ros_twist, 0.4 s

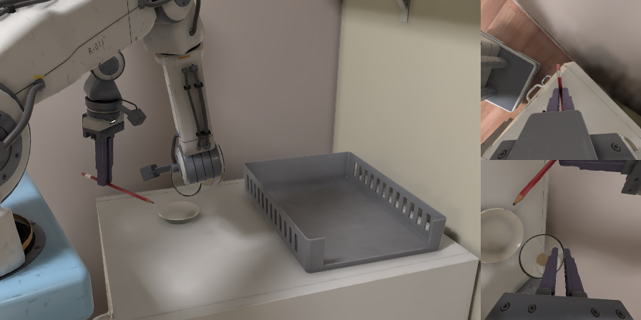R 706 269 98, 32 88 -36, 5 37 93, 11. L 554 338 72, -6 9 -99, 82 58 0, 6. Camera 281 -634 481, 49 80 -36, 85 -52 0

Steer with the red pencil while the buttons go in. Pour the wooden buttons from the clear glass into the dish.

right_twist: {linear: {x: -0.022, y: -0.012, z: -0.008}, angular: {x: 0.19, y: -0.34, z: 0.00}}
right_gripper: {position: 0.000}
left_twist: {linear: {x: 0.051, y: -0.066, z: -0.032}, angular: {x: 0.00, y: 0.00, z: 0.00}}
left_gripper: {position: 0.000}
